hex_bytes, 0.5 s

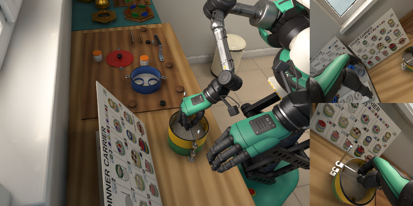R 135 705 533, -5 100 -2, -99 -5 -14, 0, tips 15 39 124, 24 51 126, 6 52 125, -10 43 56, -22 41 51. L 195 487 294, 0 100 0, 98 0 19, 96, tips 15 12 123, 21 -106 124, 4 -106 125, -13 -107 122, -28 -104 102. Base. Camera 802, 2 74 67, 100 -2 0

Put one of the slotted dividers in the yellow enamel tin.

7FC7FC889800800800FFF81B80C7FC7F97F47FC8027F47EC800800800800800800800800800800800800000800800800800800800800800800800800800800800800800800800
